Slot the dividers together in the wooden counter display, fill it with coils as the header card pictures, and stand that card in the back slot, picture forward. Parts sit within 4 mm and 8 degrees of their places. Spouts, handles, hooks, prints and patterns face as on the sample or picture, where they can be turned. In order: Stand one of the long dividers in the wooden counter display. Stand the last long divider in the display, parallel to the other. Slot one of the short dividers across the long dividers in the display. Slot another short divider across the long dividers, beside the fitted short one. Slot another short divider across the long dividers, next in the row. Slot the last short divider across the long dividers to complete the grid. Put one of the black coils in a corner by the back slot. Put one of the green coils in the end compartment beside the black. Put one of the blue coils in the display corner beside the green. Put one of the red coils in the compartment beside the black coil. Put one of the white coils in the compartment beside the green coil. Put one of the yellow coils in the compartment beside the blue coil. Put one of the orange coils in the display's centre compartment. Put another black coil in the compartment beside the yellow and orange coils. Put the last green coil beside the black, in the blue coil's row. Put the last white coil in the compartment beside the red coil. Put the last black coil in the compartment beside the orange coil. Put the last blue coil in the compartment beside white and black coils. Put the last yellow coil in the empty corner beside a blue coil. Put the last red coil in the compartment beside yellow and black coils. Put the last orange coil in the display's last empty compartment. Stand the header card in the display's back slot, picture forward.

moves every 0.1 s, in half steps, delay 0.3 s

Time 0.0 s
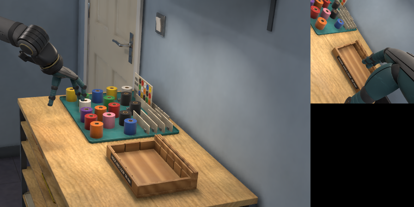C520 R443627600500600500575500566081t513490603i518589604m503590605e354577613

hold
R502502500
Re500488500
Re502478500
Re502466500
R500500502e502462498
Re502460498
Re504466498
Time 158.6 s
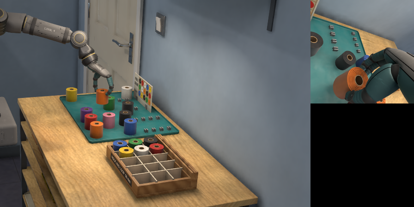C520 R459661726500600500590500456041t513511605i518566605m503565605e358600723

R558504375
R557506377
R556506375
R559506377
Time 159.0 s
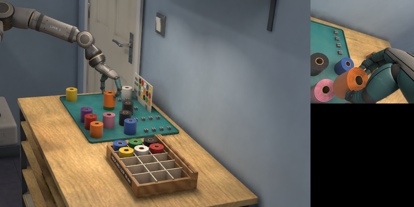C520 R468659706500600500590500456041t513511605i518566605m503565605e368594718

R558504375e576486449
R559504377
R557504377
R557506377
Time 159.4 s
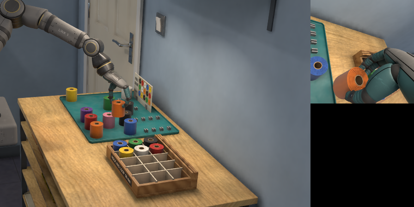C520 R477660688499600500590500456041t513511605i518566605m503565605e377590712

R556506375
R558504375
R559504377
R559504377
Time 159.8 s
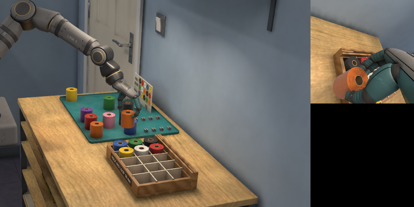C520 R488661665499600500590500456041t513511605i518566605m503565605e393589699

R557506377
R555506378501502498500e563544421
R546514394
R535526424
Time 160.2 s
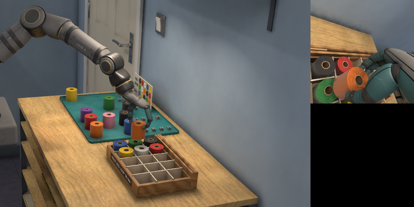C520 R498662644499600500590501456041t513511605i518566605m503565605e405593686

R520528456
R510520481
hold
hold
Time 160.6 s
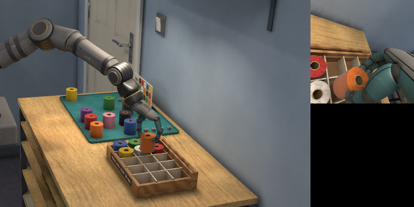C520 R504665630500600501589500455041t513511605i518566605m503565605e412599677

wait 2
Rt500518497i500490499m500494499
R498498500
hold
R499498502
